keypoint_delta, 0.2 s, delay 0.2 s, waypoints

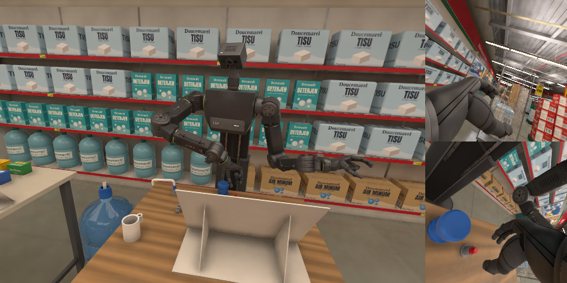R 132 473 846, 24 93 -29, 76 0 64, 41, tips 12 12 105, 20 66 105, 5 66 106, -8 34 55, -18 33 50. L 593 303 682, 61 17 -77, -74 48 -48, 60, tips 13 -3 105, 20 -76 105, 6 -76 106, -8 -34 55, -17 -32 50. Base. Camera 574, 1 30 95, 100 -5 0

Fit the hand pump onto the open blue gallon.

R503524499507501507491501493t500506500i500494500m500494500l500500499 L500500500497502498504498502t500500500i500500500m500501500r500500500l500499500 B500501500
